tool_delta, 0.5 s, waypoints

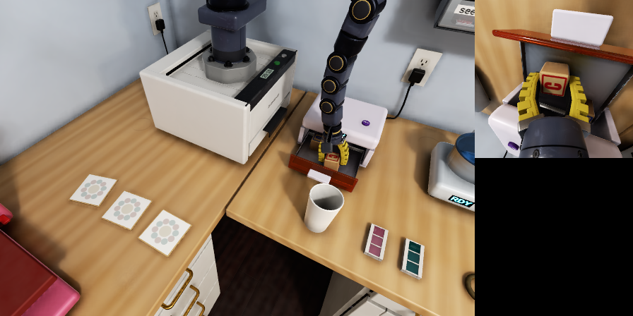R 274 549 510, 22 95 -20, -84 29 45, 38. Camera 605, 0 73 68, 100 0 0

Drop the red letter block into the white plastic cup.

R528473416500500500483
